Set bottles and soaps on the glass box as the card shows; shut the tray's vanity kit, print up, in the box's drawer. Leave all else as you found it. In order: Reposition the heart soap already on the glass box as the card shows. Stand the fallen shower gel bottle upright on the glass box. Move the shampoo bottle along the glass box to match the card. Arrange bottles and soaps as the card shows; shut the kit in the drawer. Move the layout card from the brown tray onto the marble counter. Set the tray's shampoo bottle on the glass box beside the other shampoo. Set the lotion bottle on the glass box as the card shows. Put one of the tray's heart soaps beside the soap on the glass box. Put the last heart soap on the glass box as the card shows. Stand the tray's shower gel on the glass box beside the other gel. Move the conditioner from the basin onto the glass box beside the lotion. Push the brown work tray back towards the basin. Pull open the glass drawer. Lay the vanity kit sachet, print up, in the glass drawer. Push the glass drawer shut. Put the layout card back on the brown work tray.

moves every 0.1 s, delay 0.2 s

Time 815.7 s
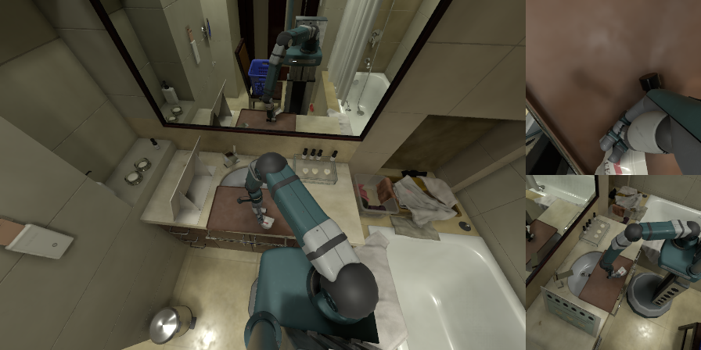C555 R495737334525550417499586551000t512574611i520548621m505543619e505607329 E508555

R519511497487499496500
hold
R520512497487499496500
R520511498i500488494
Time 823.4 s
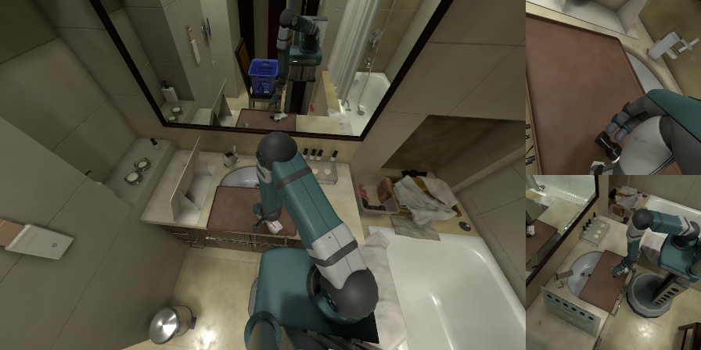C555 R495726336508599488450515585043t515517624i521576625m504576625e508581322 E508555

hold
hold
hold
hold
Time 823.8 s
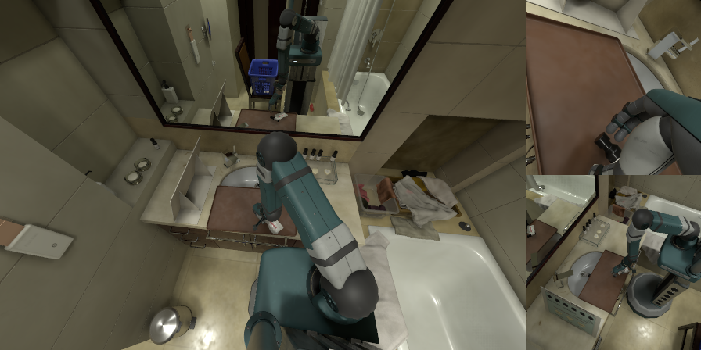C555 R495726336508599488450515585043t515517624i521576625m504576625e508581322 E508555

hold
hold
hold
hold
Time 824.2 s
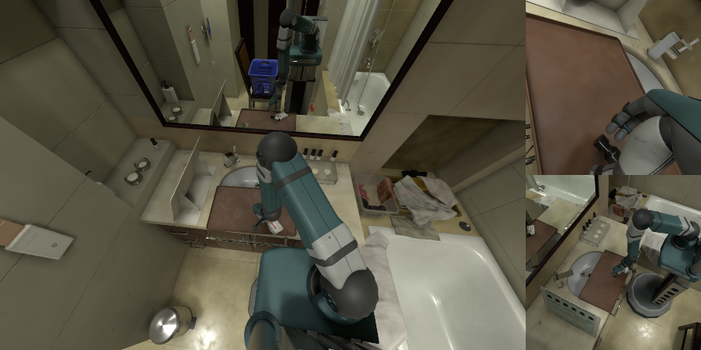C555 R495726336508599488450515585043t515517624i521576625m504576625e508581322 E508555

hold
hold
hold
hold
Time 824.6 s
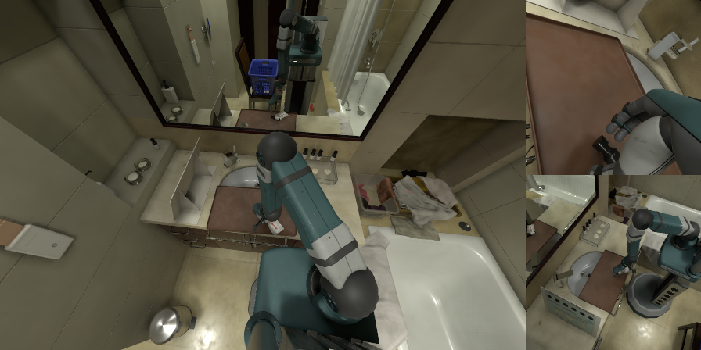C555 R495726336508599488450515585043t515517624i521576625m504576625e508581322 E508555

hold
hold
hold
hold
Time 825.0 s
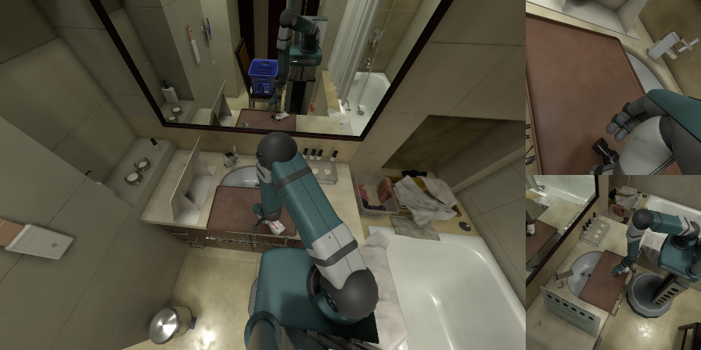C555 R495726336508599488450515585043t515517624i521576625m504576625e508581322 E508555

hold
hold
hold
hold
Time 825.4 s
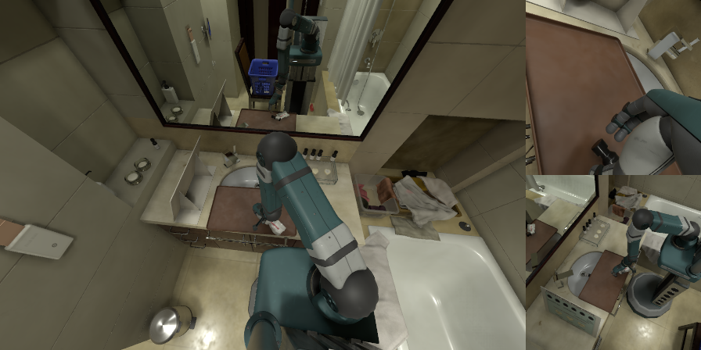C555 R495726336508599488450515585043t515517624i521576625m504576625e508581322 E508555

hold
hold
hold
hold
